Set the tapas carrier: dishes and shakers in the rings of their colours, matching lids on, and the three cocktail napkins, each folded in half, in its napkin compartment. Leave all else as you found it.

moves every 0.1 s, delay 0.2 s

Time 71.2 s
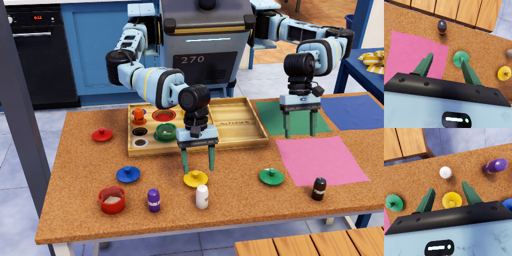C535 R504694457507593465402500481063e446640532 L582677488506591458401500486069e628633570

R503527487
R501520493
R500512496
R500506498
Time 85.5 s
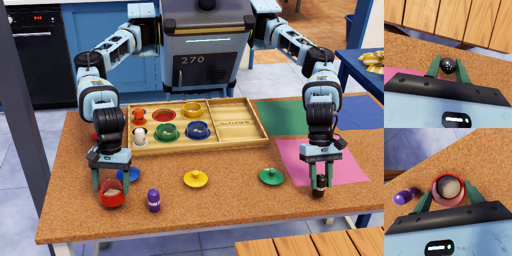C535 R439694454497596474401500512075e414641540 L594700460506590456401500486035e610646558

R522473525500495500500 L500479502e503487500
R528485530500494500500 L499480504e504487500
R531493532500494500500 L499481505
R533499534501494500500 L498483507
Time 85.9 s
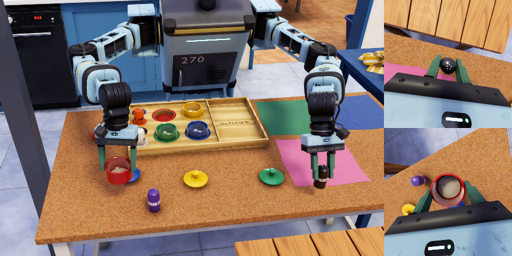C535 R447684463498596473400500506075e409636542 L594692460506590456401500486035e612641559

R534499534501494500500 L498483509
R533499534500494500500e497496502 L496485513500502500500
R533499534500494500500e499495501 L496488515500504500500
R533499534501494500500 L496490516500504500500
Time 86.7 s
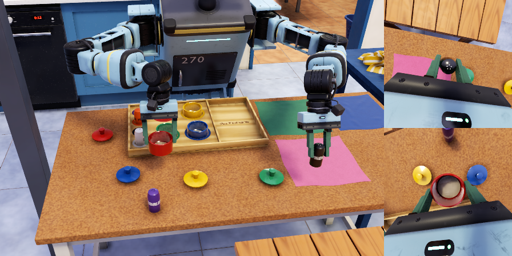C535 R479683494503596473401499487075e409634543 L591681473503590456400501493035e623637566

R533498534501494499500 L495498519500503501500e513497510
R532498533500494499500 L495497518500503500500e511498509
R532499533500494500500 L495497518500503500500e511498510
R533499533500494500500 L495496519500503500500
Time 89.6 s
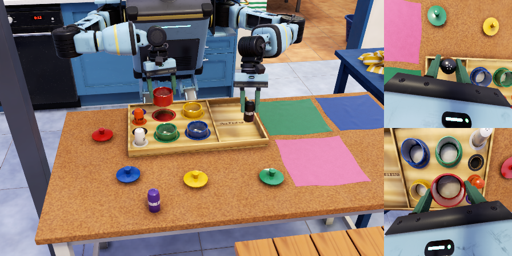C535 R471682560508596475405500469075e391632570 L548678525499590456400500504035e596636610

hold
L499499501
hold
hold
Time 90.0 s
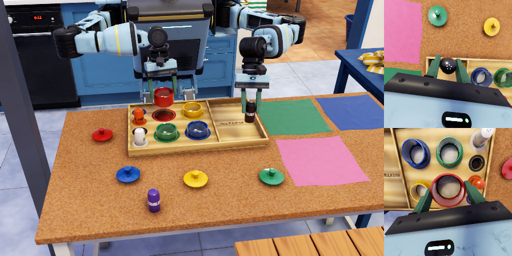C535 R472682559508597475405500469075e392632569 L548678525498590456400500504035e597636610

R500501502
R499503504
R499506507
R499508510
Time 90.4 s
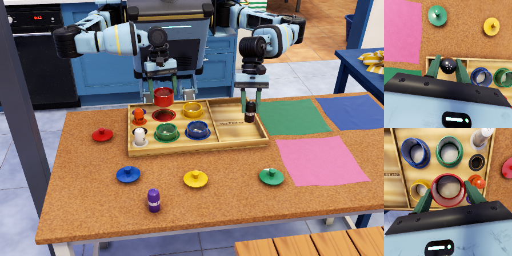C535 R472682560508597475405500469075e392633569 L548678525498590456400500504035e596636610

R498513513
R498517514
R498521512
R499521508501501500500
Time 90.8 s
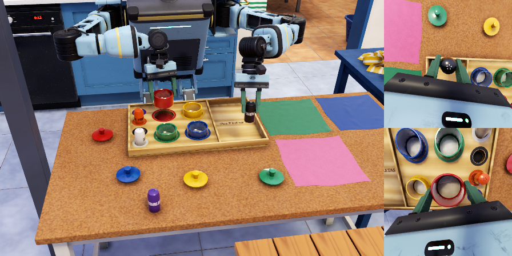C535 R471688565508596475405500469075e391636569 L548678525498590456400500504035e596636610

R500519504
R500515502
R500510501
R500506500
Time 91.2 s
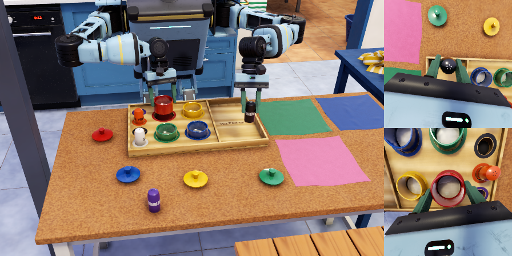C535 R471697568507597476405500470075e392641569 L548679525498590456400500504035e596636610

hold
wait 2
R500500500
R500502500
R500504501
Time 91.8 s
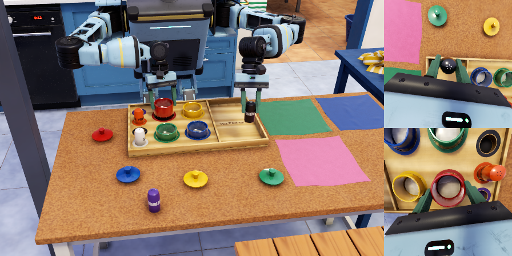C535 R471698568507597476405500470075e392642569 L548678525498590456400500504035e596636610

R500504501
R500503500
R500503500
R500503500
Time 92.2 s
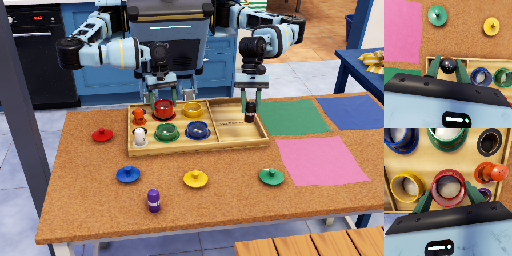C535 R471700568507597476405500470075e392643569 L548678525498590456400500504035e596636610

R500503500
R500504500
R500504500
R500504500
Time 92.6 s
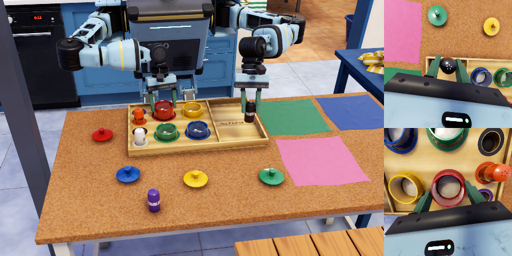C535 R471701568507597476405500470075e392644569 L548678525498590456400500504035e596636610

R500504500
R500504501
R500504501
R500504500
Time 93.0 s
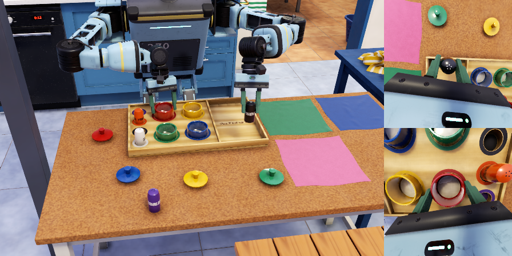C535 R471704568507597476405500470075e392645569 L548678525498590456400500504035e596636610

R500504500
R500504500
R500504500
R500499500
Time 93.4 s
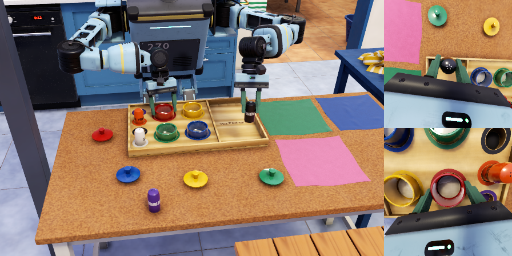C535 R471705568507597475405500470075e392646569 L548678525498590456400500504035e596636610

hold
hold
hold
hold
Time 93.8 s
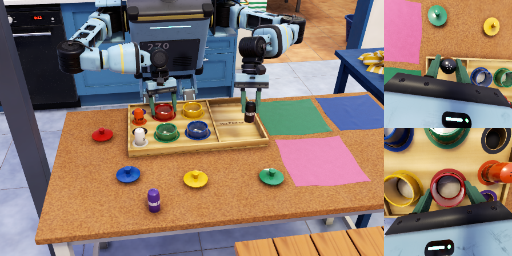C535 R471705568507597476405500470075e392646569 L548679525498590456400500504035e596636610

hold
R500500500500500499515
hold
hold
hold
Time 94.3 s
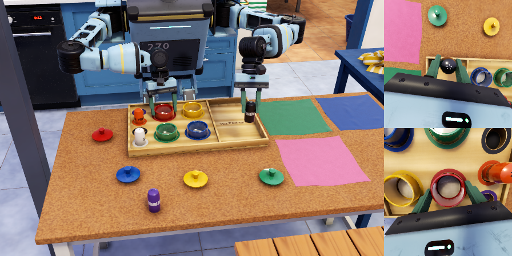C535 R471705568508597476405500470090e391646570 L548678525498590456400500504035e596636610

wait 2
R500496500
R500491500
R499483501
R498475502
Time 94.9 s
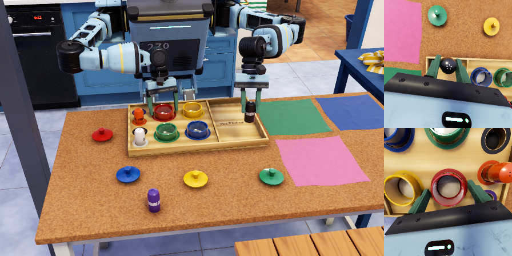C535 R471703568508597476405501470090e391645569 L548678525498590456400500504035e596636610

R495465501
R489461499500500501497
R477467495499502501500 L496500501
R466478490498505500500 L491500501500501500500
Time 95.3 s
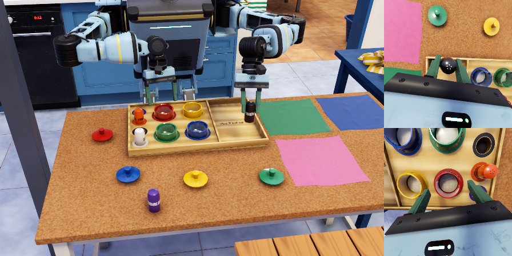C535 R467687568508597475405500470087e389637570 L548678525498590456400500504035e596636610

R459488487498506499497 L483500502500503500500
R456494486498506500495 L475500503500504500500
R456496485498506500500e458497523 L466500504500505500500
R456496485498506500497 L459500505500506500500
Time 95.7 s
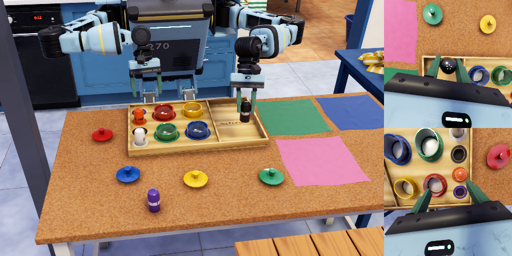C535 R449682562506596471402500479082e372635577 L539679526496590456400500508035e594636608

R455496486498506500500 L456500506500507500500
R455497486498505500500 L455500506500507500500e481497485
R456496485498505500500 L455500505500507500500e478496484
R456496485498506500495 L456500505500507500500e475498483
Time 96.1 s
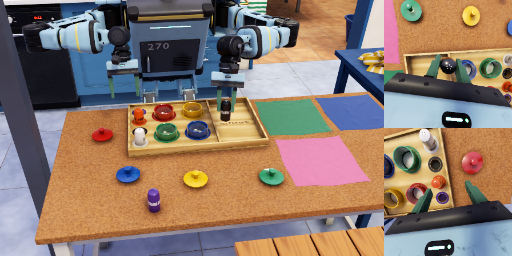C535 R432681557504595469401500486079e355635589 L522679529492590457401500517035e586635601

R456496485498506500500 L456501506500506500500e476499485
R456496486498506500500 L456501506500507500500e474499485
R455496486497506500500 L456500505500507500500e473498486
R457496486497506500496 L456501505500506500500
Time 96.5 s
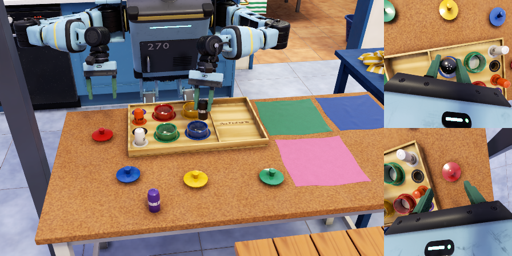C535 R412679551502594466400500495074e343635603 L503679531488590458404500527035e575635594

R464497488498505499500 L456501506500506500500
R471498491499504500500 L456501506500507500500
R481498494 L456500506500507501500
R489499496499501500500 L456500506500507501500e467498491
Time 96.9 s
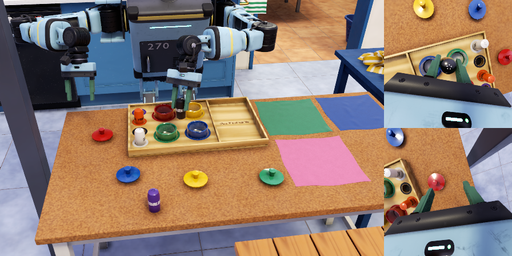C535 R396678546500593463400501502070e337636613 L483680533484590459407500537035e562635589

R495499498 L456500506500506500500e467496493
L457501506500505500500
L457502507500503500500
R500500500 L459504507
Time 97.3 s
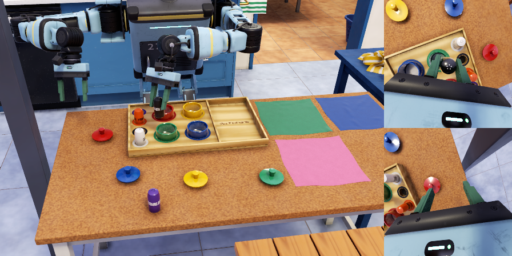C535 R393677545499592462400501503070e336637615 L462680536480590461411500545035e547635585

L467516506
L478528504
L490531502e491514500
L498527501e498511500
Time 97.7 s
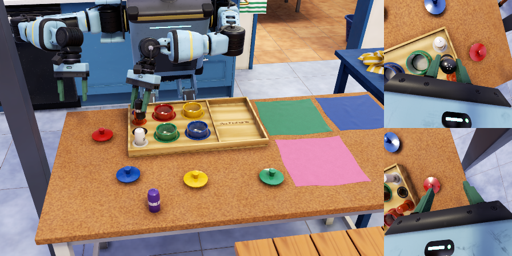C535 R392677545499592462400501503070e336637615 L449687539480590461411500546035e534639585

L500518501
L500511500
hold
hold
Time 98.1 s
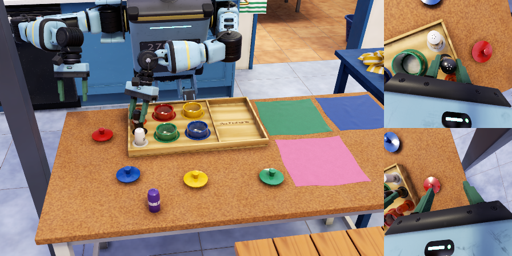C535 R393677545499592462400501503070e336637615 L449696539480590461411500546035e533643585

hold
L500501501
L501503501
L501504500
L501504500
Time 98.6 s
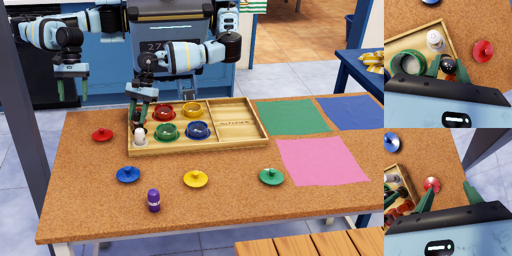C535 R392677545499592462400501503070e336637615 L449697539480590461411500546035e533643585

L501504500
L501503500
L501503500
L500504500
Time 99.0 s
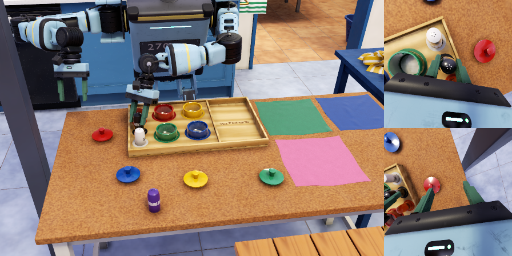C535 R392677545499592462400501503070e336637615 L449698539480590461411500546035e534644585

L500504500
L500504500
L500504500
L500505500
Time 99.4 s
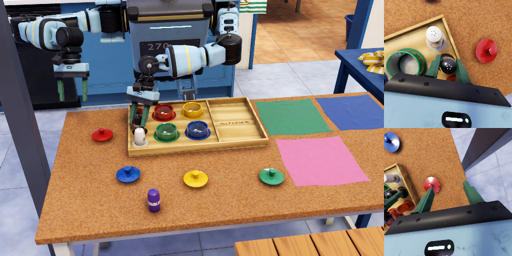C535 R392677545499592462400501503070e336637615 L449701539480590461411500546035e534645585

L499505500
L500504500
L500504501
L500504500
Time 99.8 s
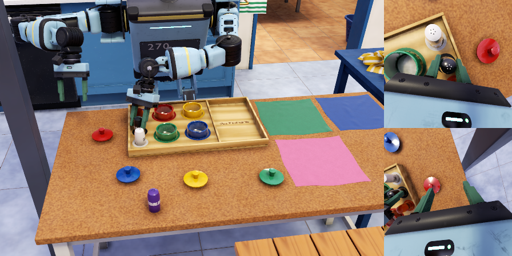C535 R392677545499592462400501503070e336637615 L449702539480590461411500546035e533647585

L500504500
L500500500
hold
hold
hold
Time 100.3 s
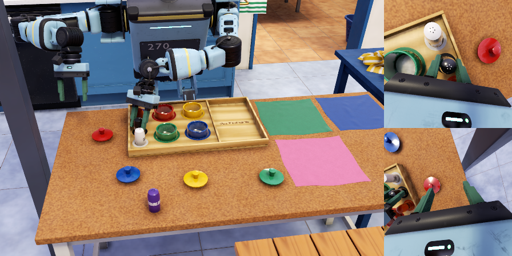C535 R393677545499592462400501503070e336637615 L449703539480590461411500546035e533647585

hold
hold
L500500500500500500517
hold
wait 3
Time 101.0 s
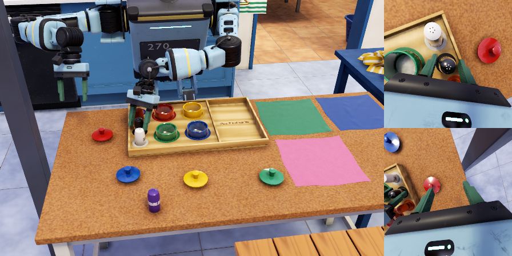C535 R393677545499592462400501503070e336637615 L449703539480590461411500546052e533647585

hold
L501497500
L501492501
L501484503
L502477504
L506470504
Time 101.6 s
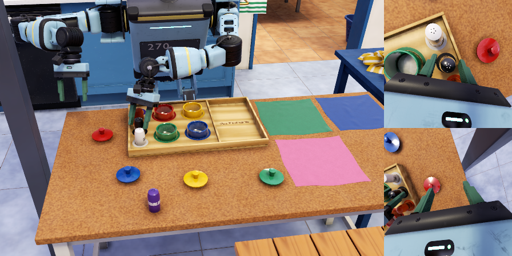C535 R393677545499592462400501503070e336637615 L450698540480590461411500546052e534645585

L510466504
R503500498 L520470502504497499500e514481500
R507500495 L530480499508494497500e517484501
R512501490501499500500 L537491496510493497500e518492501
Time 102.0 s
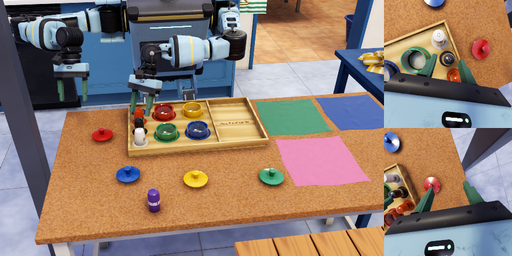C535 R393677544499592462400501503070e336637615 L456685541482591464410499543052e539638585

R518502485502497500500 L541499493510492497500e521498502
R525502480502497500500 L542501492510492497500
R530502477502497500500 L541502493510492497500
R532502475502497500500 L541502494510492497500
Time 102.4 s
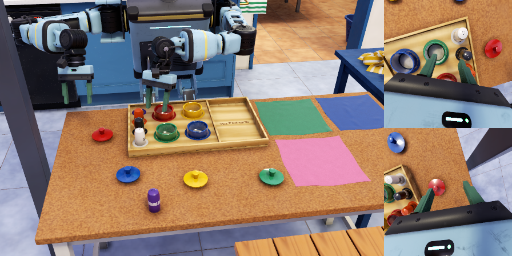C535 R401678538501593464400501500070e341636605 L472684539489596475406498533052e548636585

R533502474502496501500 L541502493510492496500
R533502474502496501500 L541501493510492496500
R532502475502497500500 L540501494510493497497e513497503
R532502475502497500500 L534501495508494498500e510496502
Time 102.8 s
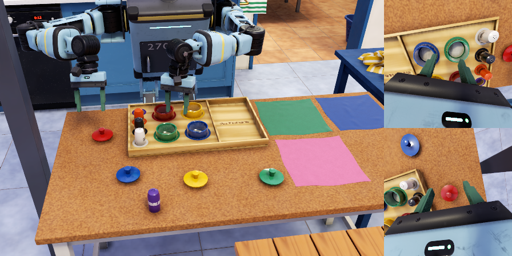C535 R416679525502595468400500494070e354636590 L492685535497600491402499520052e555637587

R532502474502496500500 L527500496506495498500
R531502474502496500500 L518500497505497498500
R530503476502497500500 L511501498503498499500
R527502479501498500500
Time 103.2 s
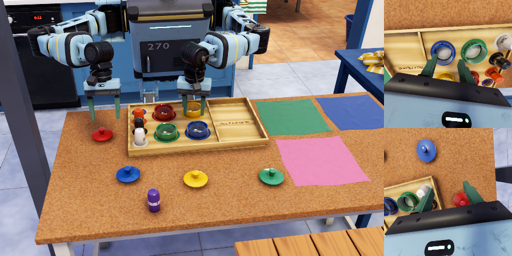C535 R430680514503596472401500489070e369636579 L503685534500600500401500514049e558636588

R521501484501498500500
R514500489500498500500
R508500493
hold
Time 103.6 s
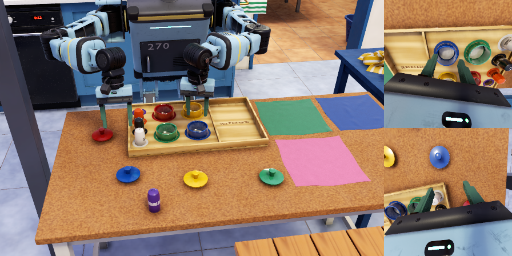C535 R438681508504596474401500486070e380636573 L503685534500600500401500513049e558636588

R501500499500500500500
R500500500
hold
B501500500
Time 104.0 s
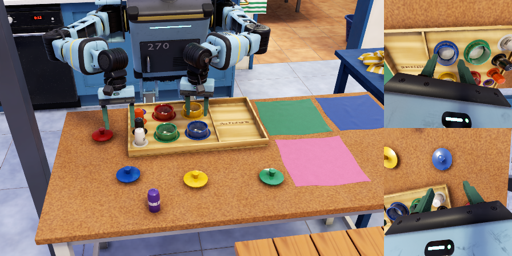C535 R439681507504596474401500486070e381636573 L503685534500600500401500513049e558636588

B508501500
B521503500
B535504500
B547505500
B555507500
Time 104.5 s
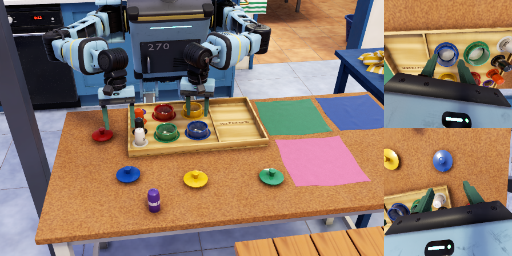C535 R440680502504596473401500486070e383636565 L504684529500600499401500513049e561636580

R500501499 B558507500
B556507500
B549506500
B539505500
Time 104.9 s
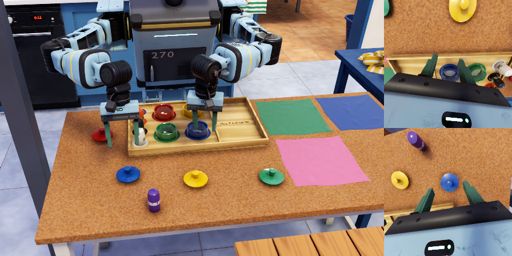C535 R448681474504596474401500486070e390636540 L512685501500600500401500513049e567636556

B526503500
B512501500
hold
hold
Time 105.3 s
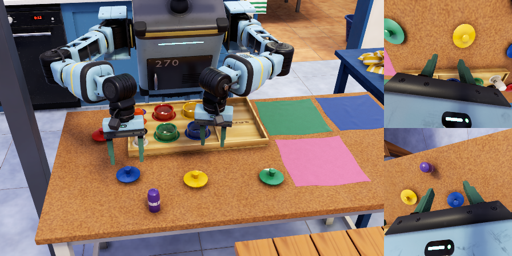C535 R451681462504596474401500486070e393636528 L515686489500600500401500513049e570636543

L500499501
hold
hold
hold
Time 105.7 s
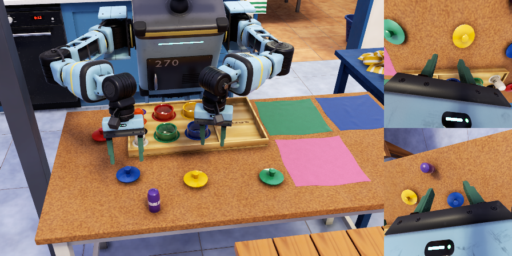C535 R451681463504596474401500486070e393636529 L515685490500600500401500513049e570636544

hold
R503501499
R506503496
R511505493
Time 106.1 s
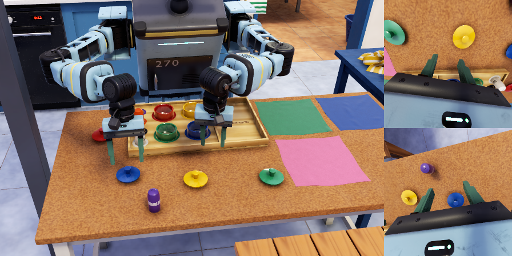C535 R451681463504596474401500486070e393636528 L515685490500600500401500513049e570636544

R516507491
R522510488
R526514485
R526519483500501500500
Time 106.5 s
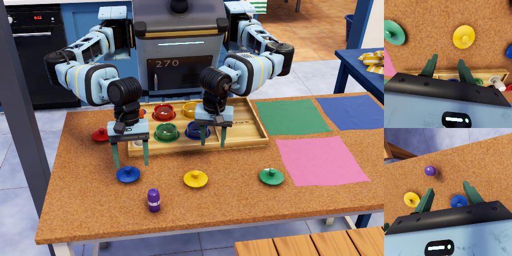C535 R456683459504596474401500486070e401637526 L515685490500600500401500513049e570636544

R523523484500501500495
R517527486
R511530488
R506527491500500500497
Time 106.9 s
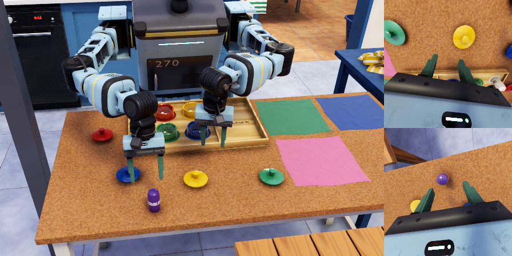C535 R467693452504597474401500487065e415642523 L515685489500600500401500513049e570636544

R502522494
R501515497
R501509498
R500504499
